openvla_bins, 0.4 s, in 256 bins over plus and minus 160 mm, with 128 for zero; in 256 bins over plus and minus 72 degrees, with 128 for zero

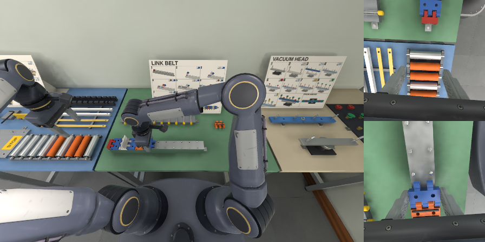R -153 105 577, 0 60 80, 0 80 -60, 55. L -438 21 484, 0 60 80, -4 80 -60, 67. Base. Head 0 53. Camera 591, 0 -60 -80

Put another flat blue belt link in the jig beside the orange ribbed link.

128 128 128 128 128 128 154 128 128 128 128 128 128 154 128 128 128 128 128
